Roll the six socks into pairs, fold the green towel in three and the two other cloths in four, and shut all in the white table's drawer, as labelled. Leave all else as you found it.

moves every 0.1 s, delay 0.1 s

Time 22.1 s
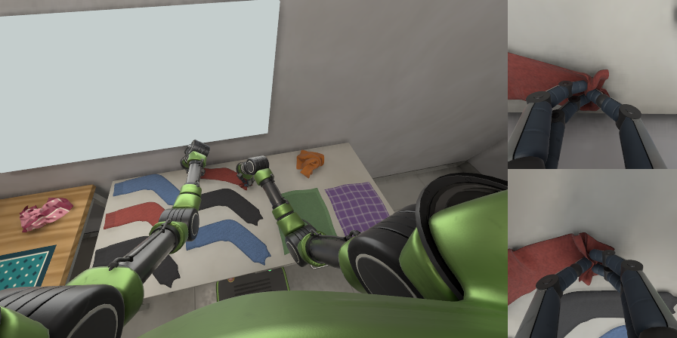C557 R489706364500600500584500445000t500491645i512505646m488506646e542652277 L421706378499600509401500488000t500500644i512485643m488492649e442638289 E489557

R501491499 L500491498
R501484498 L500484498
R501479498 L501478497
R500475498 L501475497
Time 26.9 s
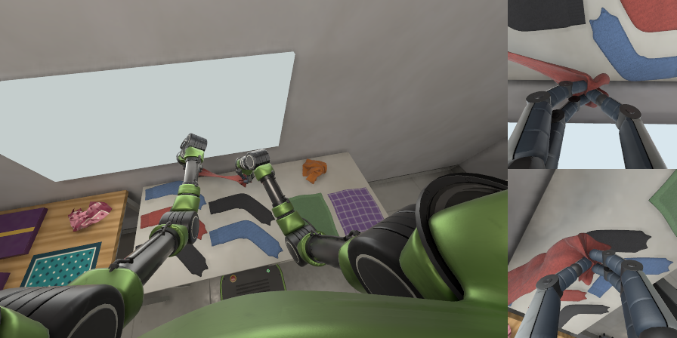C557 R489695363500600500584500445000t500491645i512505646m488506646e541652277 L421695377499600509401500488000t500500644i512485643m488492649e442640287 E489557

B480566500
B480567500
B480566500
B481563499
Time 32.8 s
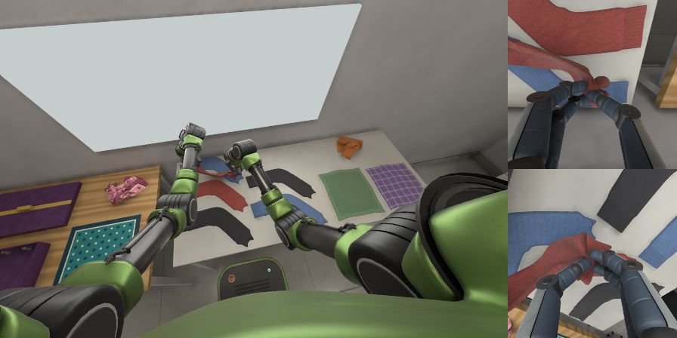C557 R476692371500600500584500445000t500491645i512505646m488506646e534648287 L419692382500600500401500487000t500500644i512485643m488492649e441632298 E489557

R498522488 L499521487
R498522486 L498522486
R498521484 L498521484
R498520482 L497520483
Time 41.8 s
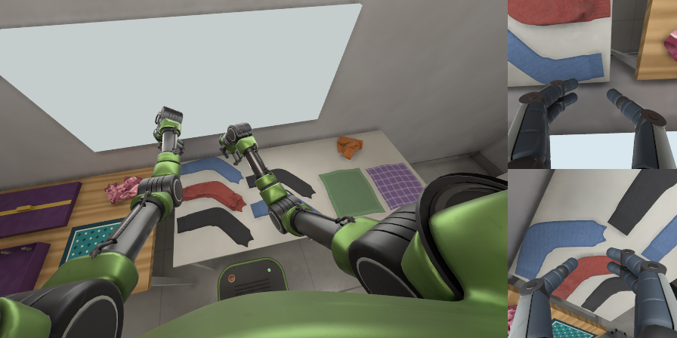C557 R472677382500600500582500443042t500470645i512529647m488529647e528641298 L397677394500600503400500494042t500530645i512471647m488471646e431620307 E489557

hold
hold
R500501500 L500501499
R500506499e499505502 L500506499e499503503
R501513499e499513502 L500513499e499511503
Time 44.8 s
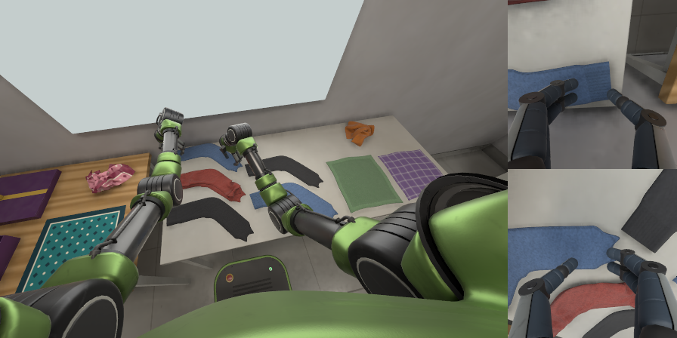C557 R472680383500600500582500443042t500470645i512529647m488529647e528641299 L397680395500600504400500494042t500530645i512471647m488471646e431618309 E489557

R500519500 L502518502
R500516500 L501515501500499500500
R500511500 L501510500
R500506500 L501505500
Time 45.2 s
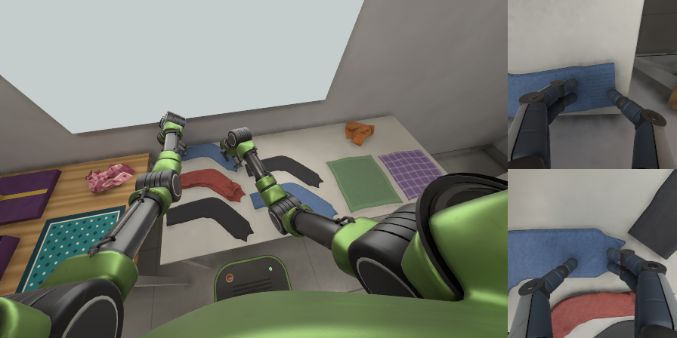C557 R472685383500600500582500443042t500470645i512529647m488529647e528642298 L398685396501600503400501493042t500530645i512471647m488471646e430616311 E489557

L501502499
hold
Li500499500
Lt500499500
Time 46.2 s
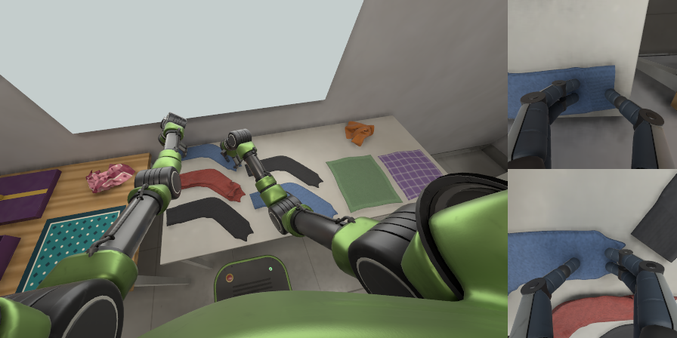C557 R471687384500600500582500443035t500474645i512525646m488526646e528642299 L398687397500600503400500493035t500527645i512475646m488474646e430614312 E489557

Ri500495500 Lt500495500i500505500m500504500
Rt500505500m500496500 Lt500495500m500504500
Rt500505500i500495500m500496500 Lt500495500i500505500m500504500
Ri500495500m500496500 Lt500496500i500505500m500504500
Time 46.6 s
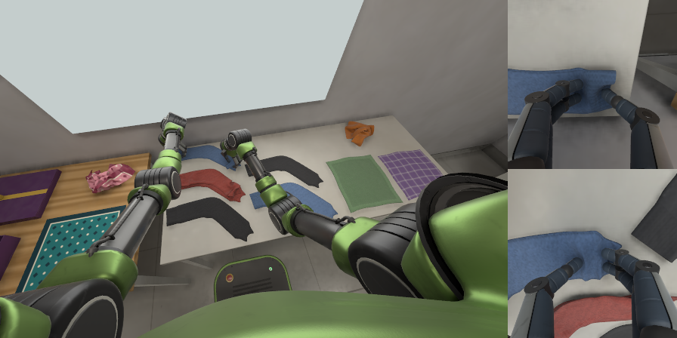C557 R471687384500600500582500443026t500478645i512521646m488521646e528642299 L398687397500600503400501493026t500521645i512479646m488478646e430614312 E489557

Rt500505500m500496500 Lt500496500m500505500
Rt500505500i500495500m500496500 Lt500496500i500505500
Ri500496500m500496500 Lt500496500i500505500m500505500
Rt500505500i500495500m500496500 Lt500496500m500505500
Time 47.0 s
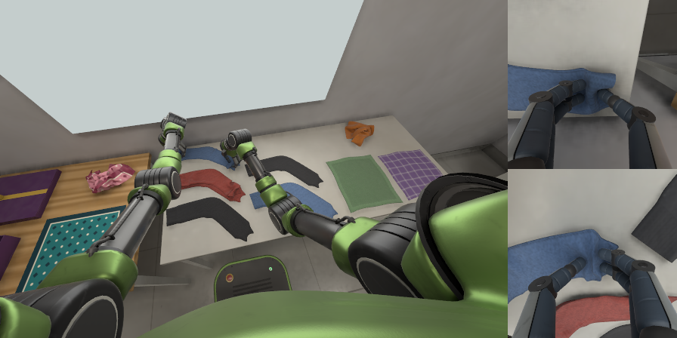C557 R471687384500600500582500443017t500482645i512516646m488517646e528642299 L398687397500600503400501493017t500517645i512483647m488482647e430614312 E489557

Rt500505500i500495500m500496500 Lt500496500i500505500m500505500
Rt500505500i500495500m500496500 Lt500496500i500505500m500505500
Rt500505500i500495500m500496500 Lt500496500i500505500m500505500
Rt500505500i500495500m500496500 Lt500496500i500505500m500506500
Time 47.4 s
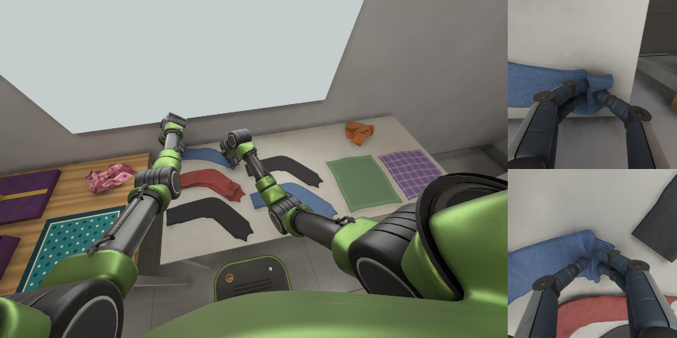C557 R471686384500600500582501443008t500486646i512510647m488513646e528642299 L398687397500600503400501493008t500512645i512487647m488486647e430614312 E489557

R501502498500501499500t500506500i500495500m500496500 Lt500496501i500505500m500506500
Rt500501500i500495500m500495500 Lt500496500i500506499m500506499
Ri500495500m500495500 Lt500495500i500506499m500507499
Rt500499499i500494500m500495500 Lt500494499i500506499m500507499
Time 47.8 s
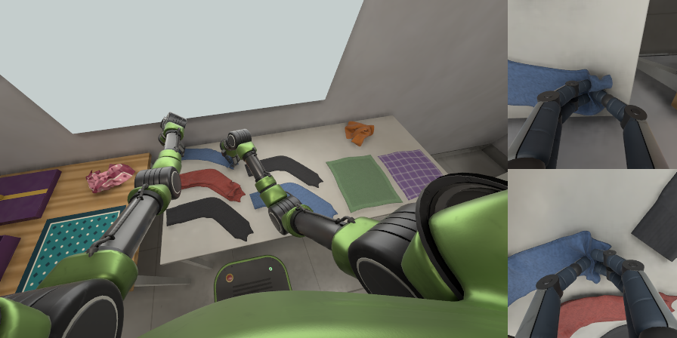C557 R471686384500600501582500442001t500488646i512505647m488508647e528642298 L398687397500600503400501493000t500508646i512491647m488491647e430614312 E489557

Rm500494500 Lt500494500i500506500
Rm500494499 Lt500499499i500501499m500507499
Ri500498499m500496499 Lt500494497i500506497m500506497
Rt500511496i500491496m500493497 Lt500484492i500514494m500514494
Rt500520491i500485492m500487493 Lt500475486i500521490m500520489
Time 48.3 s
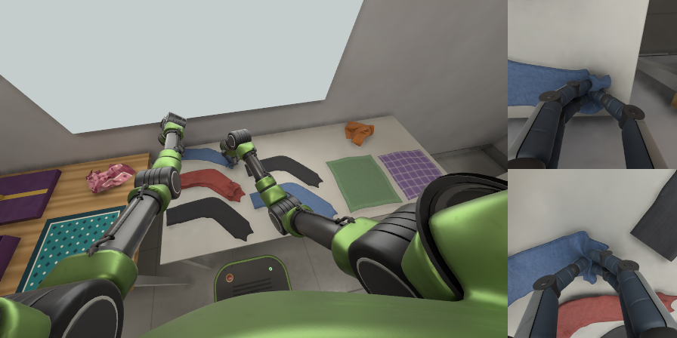C557 R471686384500600501582500442000t500486646i512502647m488504647e528642298 L398686397500600504400501493000t500507646i512491647m488493648e430614312 E489557

Rt500526485i500480488m500482489 Lt500473484i500522489m500522488
Rt500526486
Rt500525486
Ri500481489
hold
hold
Rm500483491
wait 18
R502498499 L500498498e500494502
R502492499e500491501 L500492498e500488502
R501484499e500483502 L500484498e500480503
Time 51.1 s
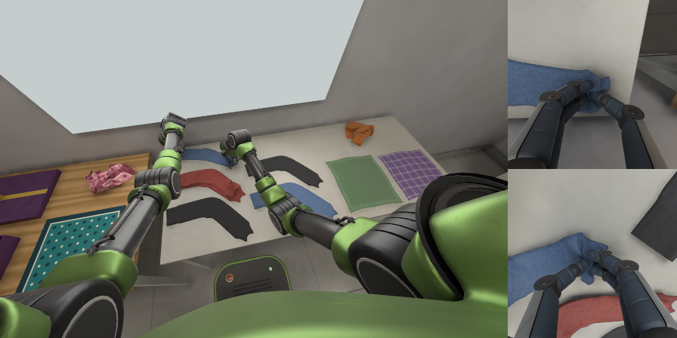C557 R471687384500600501582500442000t500488645i512501646m488502646e528642298 L398687397500600503400501493000t500505646i512492647m488494647e430614312 E489557

R501476499t500524487e499476502 L500475498e500474502
R501469498e499472502 L501468497e500471502
R501465498e499470503 L501464497e500470501
R501465499e499470503 L501464498e500469502
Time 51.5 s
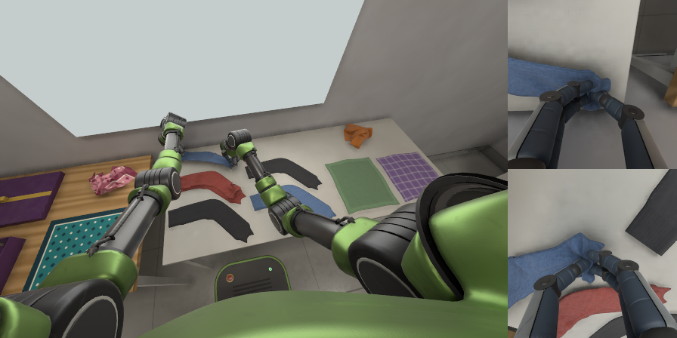C557 R471686383500600500582500442000t500488645i512501646m488502646e528642298 L398686396500600503400501493000t500505645i512493647m488494647e430615311 E489557

R501468499e499471503 L501468498e500468503
R501471500e499471503 L500470499e499468503
R501473499e499471502 L500473498e499468504
R500473499e499471502 L500472498e499467503
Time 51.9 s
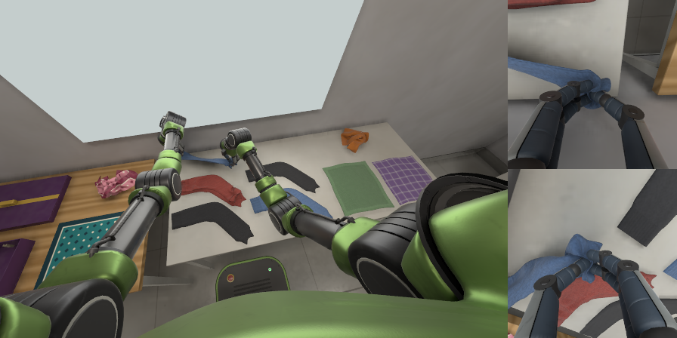C557 R471685383500600500582500442000t500488645i512501646m488502646e528642298 L398685396500600503400501493000t500505645i512493647m488494647e430615311 E489557

R500471499e499470502 L501471498e500467503
R501471499e499470502 L501470498e500467503
R501471499e499470502 L501470498e500466504
R501470499e500470502 L501469498e500466503
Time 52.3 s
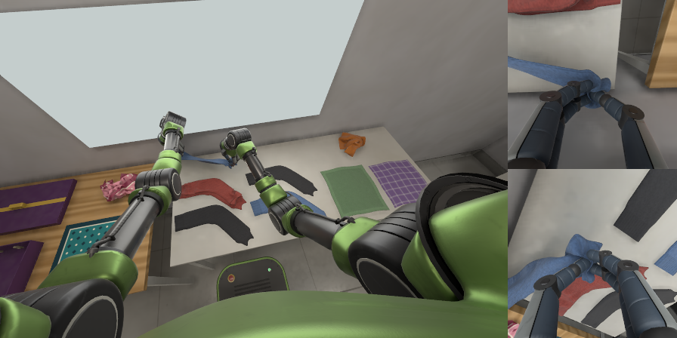C557 R471685383500600500582500442000t500488645i512501646m488502646e528642298 L398685396500600503400501493000t500505645i512493647m488494647e430615311 E489557

R501471499e499470502 L501470498e499466504
R501471499e499470502 L500470498e499466504
R501471499e499470502 L500471498e499466504
R501473499e499470502 L500472498e499465504
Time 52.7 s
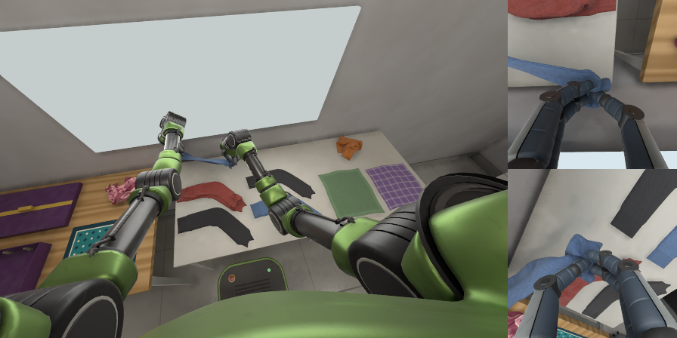C557 R471686383500600500582500442000t500488645i512501646m488502646e528642298 L398685396500600503400501493000t500505645i512493647m488494647e430615311 E489557

R501477499e500472502 L501477498e499465505
R501484499e500479502 L501484498e499473505
hold
R501497499
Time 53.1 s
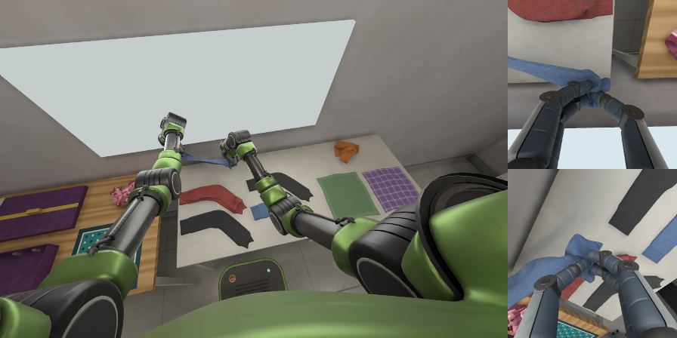C557 R471687383500600500582500442000t500488645i512501646m488502646e528642298 L398687396500600503400501493000t500505645i512493647m488494647e430615311 E489557

hold
hold
hold
hold
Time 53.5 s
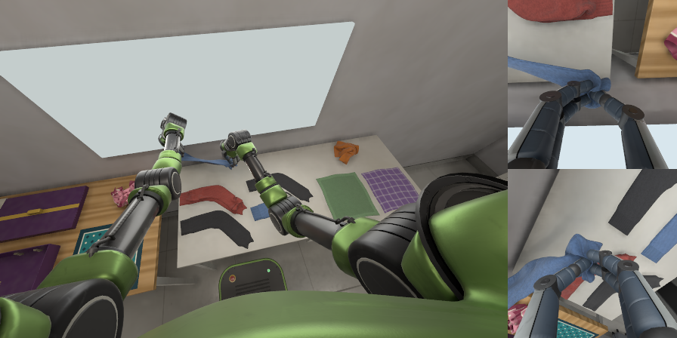C557 R471687383500600500582500442000t500488645i512501646m488502646e528642297 L398687396500600503400501493000t500505645i512493647m488494647e430615311 E489557

hold
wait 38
R508499495 L510498494
R517499491 L520498490
R528499487 L533499485
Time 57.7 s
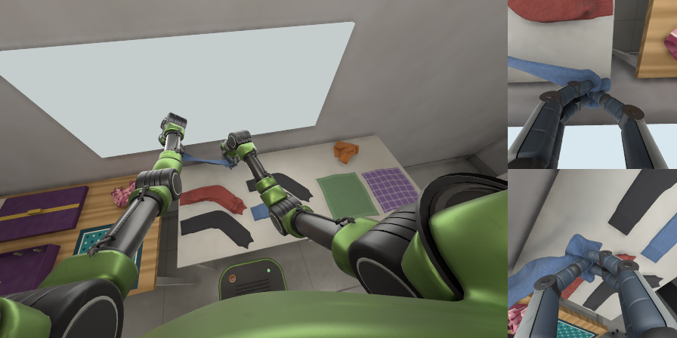C557 R472687382500600500582500442000t500488645i512501646m488502646e529642297 L399687396500600503400501493000t500505645i512493647m488494647e431615311 E489557

R536499484 L541499482
R541500482 L545499480
R542500481 L547499480
R542500482500499500500 L547500480501500500500
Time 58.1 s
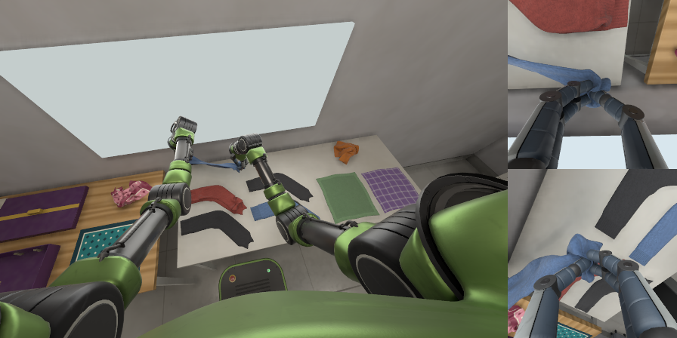C557 R484687378500600501582500442000t500489645i512501646m488502646e534646291 L412687390500600504400500493000t500505645i512493647m488494647e437625304 E489557

R542500483 L547500481
R542500483 L547501481
R543500483 L548500482
R544501483 L548500482
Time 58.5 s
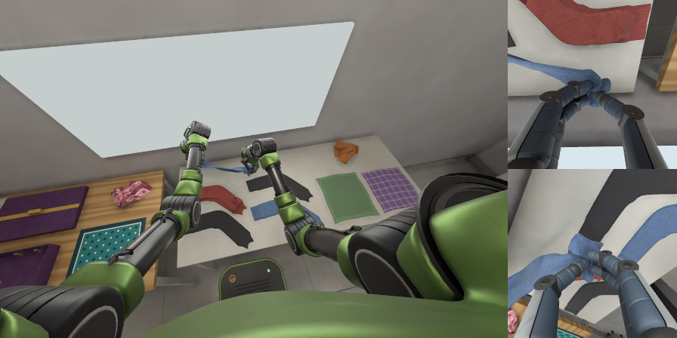C557 R499687372500600501582500443000t500489645i512501646m488502646e542651282 L429687384500600505400500493000t500505645i512493647m488494647e445633296 E489557

R544501484 L548500483
R544501484 L547500483
R544501485 L547501483
R544501485 L547501484500500500500
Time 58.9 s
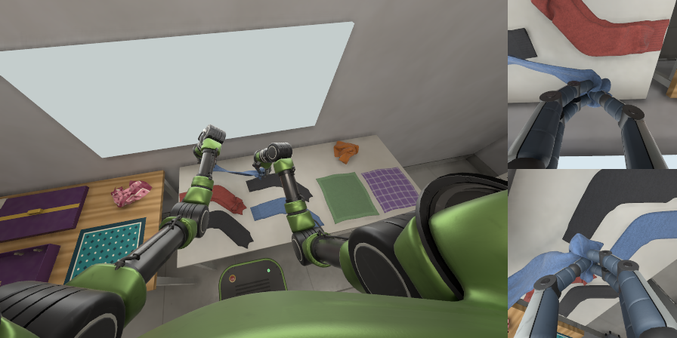C557 R512688367500600501582501443000t500489645i512501646m488502646e546653276 L443687379500600505400500493000t500505645i512493647m488494647e450636292 E489557

R544501485 L548501484
R545501485 L548501484
R545501485 L548501484
R545501485 L548501485
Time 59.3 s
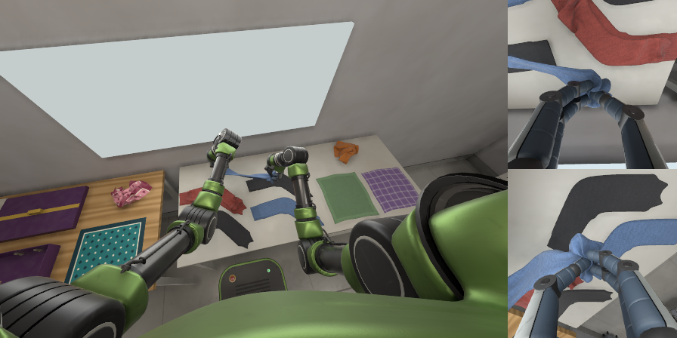C557 R529688362500600501582501443000t500489645i512501646m488502646e550654268 L461688374499600505400500493000t500505645i512493647m488494647e457638289 E489557

R545502485 L548502485
R545501486 L547502486
R546502486 L547502486
R546503487 L547503486
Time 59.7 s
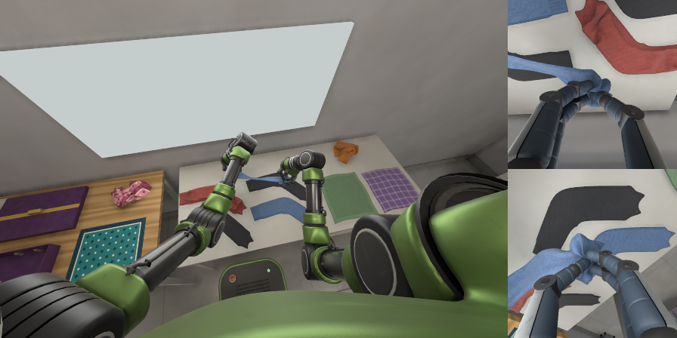C557 R542689358500600501582501443000t500489645i512501646m488502646e552655265 L475689370499600505400500493000t500505645i512493647m488494647e462637287 E489557

R546505487 L548504486499500500500
R547506488 L548506487
R547508488 L547507488498500500500
R547509488 L547509488
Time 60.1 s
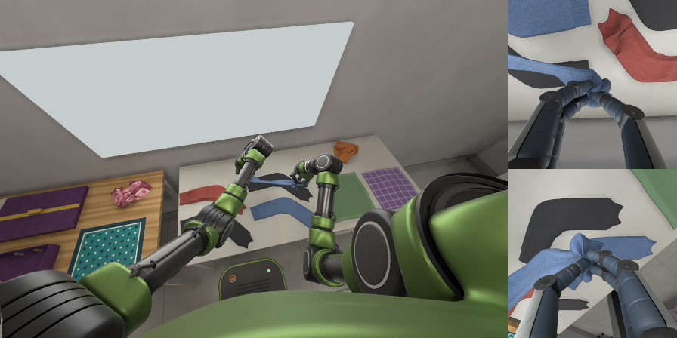C557 R559691354500600501582501443000t500489645i512501646m488502646e553655262 L493691365499600504400499493000t500505645i512493647m488494647e471634288 E489557

R547510489 L546510489498500499500
R547510489 L546511489498500499500
R545510490 L544510490497500499500
R537508492 L537508491
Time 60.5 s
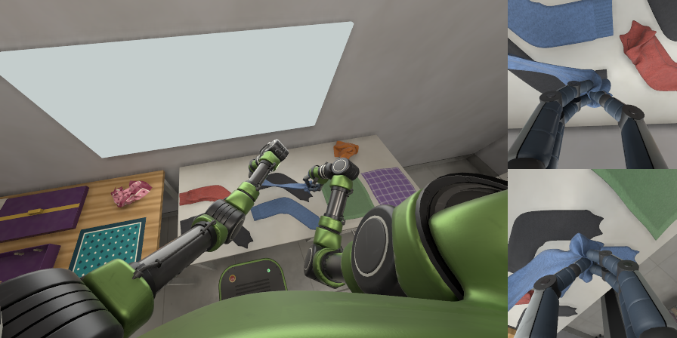C557 R573694351500600501582501443000t500489645i512501646m488502646e554655262 L506694363499600502400499493000t500505645i512493647m488494647e477630290 E489557

R528507494 L527506493
R516508495 L515507495
R506510495 L505511495
R500515494 L500516494
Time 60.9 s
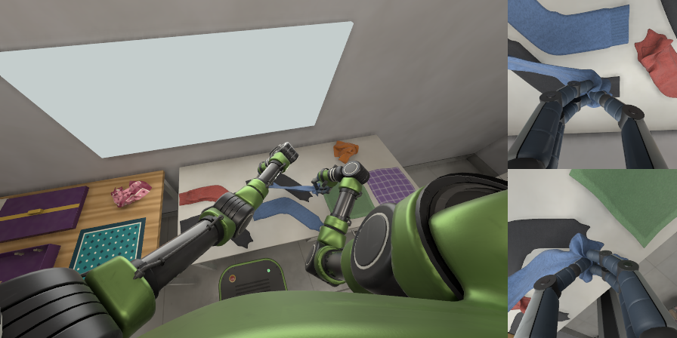C557 R582697349500600501582501443000t500489645i512501646m488502646e555655264 L515697361499600500400499493000t500505645i512493647m488494647e483624293 E489557

R498519493 L498519493
R498522491 L497521491
R498522490 L497522490
R497522489500500500500 L497522488
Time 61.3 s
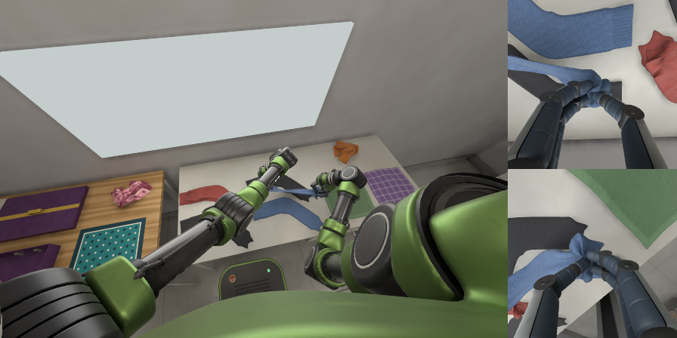C557 R582704347500600500582500443000t500489645i512501646m488502646e555655262 L515704359500600500400500493000t500505645i512493647m488494647e484623293 E489557

R497521488 L497521487
R496520486 L497520486
R496519484 L496519484
R496518482 L495518482
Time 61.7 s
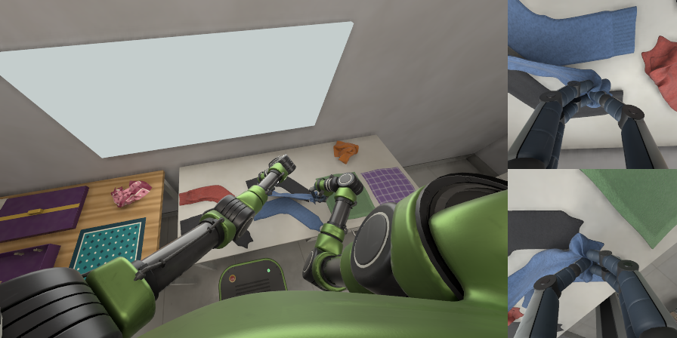C557 R581711344500600500582500443000t500489645i512501646m488502646e553655259 L514711355500600500400500493000t500505645i512493647m488494647e484625291 E489557

R496516481 L495516481
R495515480 L495515480
R495514480 L495514479
R495514479 L495514478
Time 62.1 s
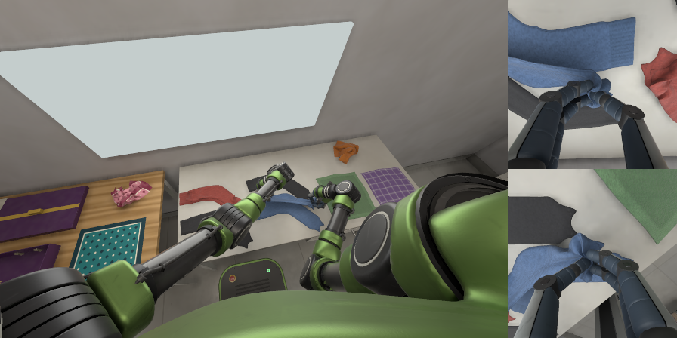C557 R580717338500600500582500443000t500489645i512501646m488502646e550655254 L513717349500600500400500493000t500505645i512493647m488494647e482630287 E489557

R496514479 L495514478
R496514479 L495513479
R496513479 L495513479
R495513479 L495513479
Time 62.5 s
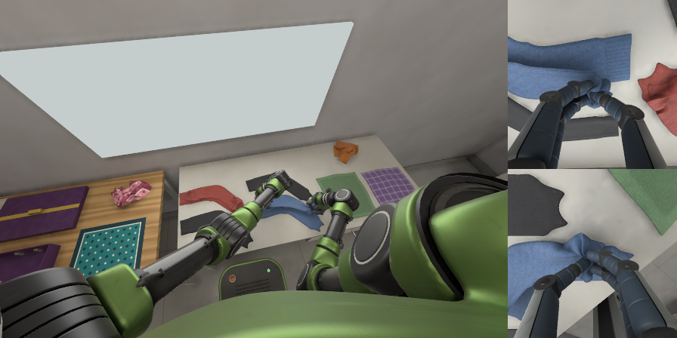C557 R579722331500600500582500443000t500489645i512501646m488502646e547655250 L512722342500600500400500493000t500505645i512493647m488494647e479635281 E489557

R495514479 L496514479
R495515480 L496515480
R496516481 L496516481
R497513485 L496514485
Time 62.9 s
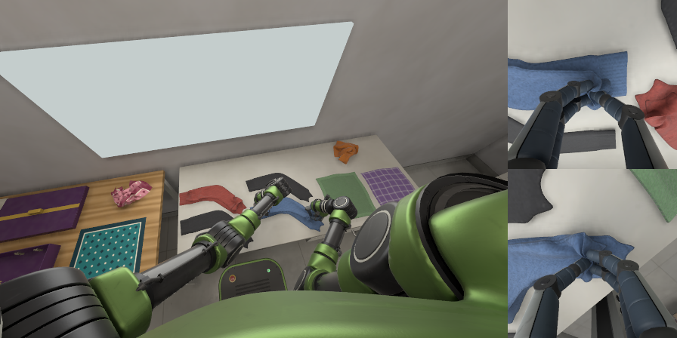C557 R578727325500600500582500443000t500489645i512501646m488502646e544654246 L511727336500600500400500493000t500505645i512493647m488494647e477639276 E489557

R498510489 L497510489
L498506493
R499502497
hold
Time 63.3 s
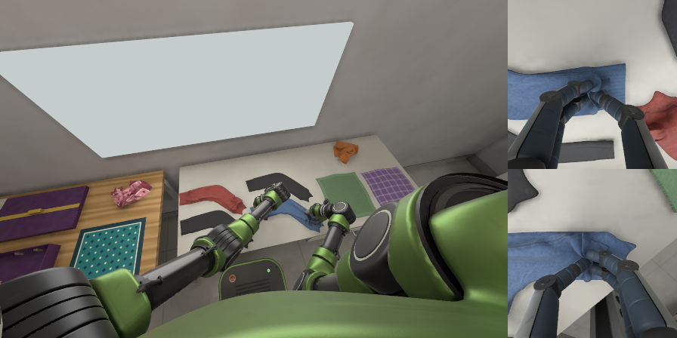C557 R577730322500600500582500443000t500489645i512501646m488502646e542654244 L510730333500600500400500493000t500505645i512493647m488494647e476641274 E489557

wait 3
L499499500
R498500499
hold
hold
R499499499
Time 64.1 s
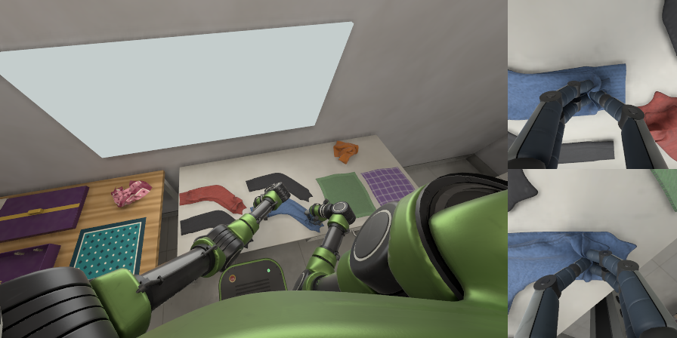C557 R577730322500600500582500443000t500489645i512501646m488502646e542654243 L510730333500600500400500493000t500505645i512493647m488494647e476641274 E489557

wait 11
Rt500520490i500486492m500488493 Lt500480488i500516492m500517491
Rt500504496i500504498m500504498 Lt500499496i500500497m500500497
Rt500487500i500517500m500519501 Lt500519500i500483500m500483500
Rt500481501i500523500m500520501 Lt500522500i500480500m500481500
Rt500479502i500525501m500525502 Lt500525501i500478501m500477500
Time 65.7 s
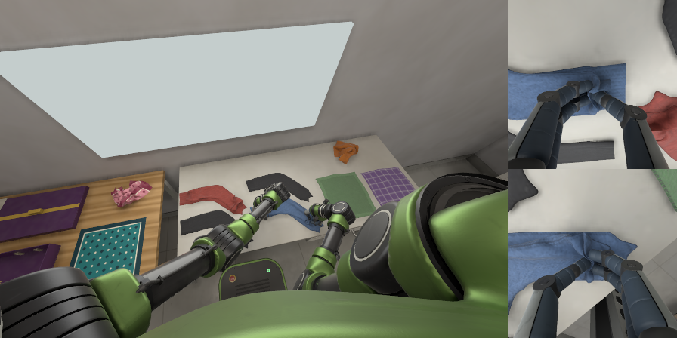C557 R577730322500600500582500443009t500484644i512509645m488511645e542654243 L510730333500600500400500493009t500513644i512486646m488487646e476641274 E489557

Rt500489501m500515501 Lt500513500i500488500m500487500
Rt500496500i500508500m500508500 Lt500505500i500495500m500494500
Rm500502500
hold
